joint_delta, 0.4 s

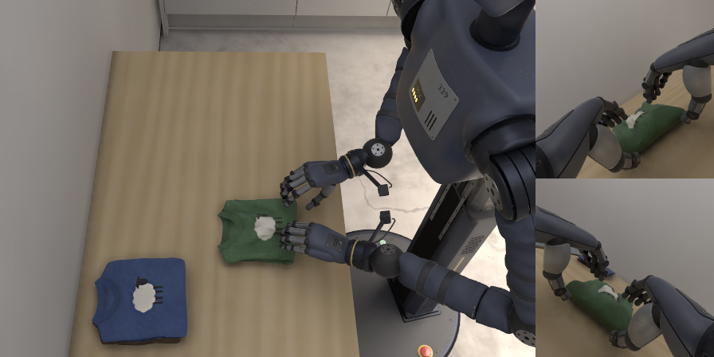R joints -30 24 -44 105 -97 -42 113, 302 -83 56, 60 15 -79, 79 1 61, 60, tips 15 9 124, 21 84 125, 4 85 125, -13 85 122, -28 87 109. L joints -18 28 -47 104 -95 -14 112, 328 9 57, 45 -42 -79, -70 39 -61, 60, tips 15 -9 124, 21 -84 125, 4 -84 125, -13 -84 121, -27 -87 109. Torso joints 851. Base. Camera 609 610 1327, -17 -52 -84, -97 24 4

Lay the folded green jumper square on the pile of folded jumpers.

R517490495466488494524500t500500500i500500500m500500500r500500500l500501500 L533505462463444468573499t500500500i500500500m500500500r500500500 B500500500
